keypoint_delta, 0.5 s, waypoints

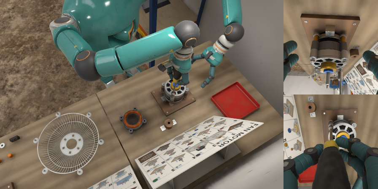R 115 676 425, 1 100 0, -48 0 88, 15, tips 0 -17 145, 12 15 146, -12 16 146. L 223 804 525, -50 82 -28, 48 -1 -88, 105, tips 0 61 146, 12 -60 147, -12 -61 147. Base. Camera 930, -2 88 47, 100 3 0

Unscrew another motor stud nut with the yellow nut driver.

R499499498470500516530500486t500523489i500483493m500483493 L500500500502500496498500504t500501500i500500500m500500500 B500500500
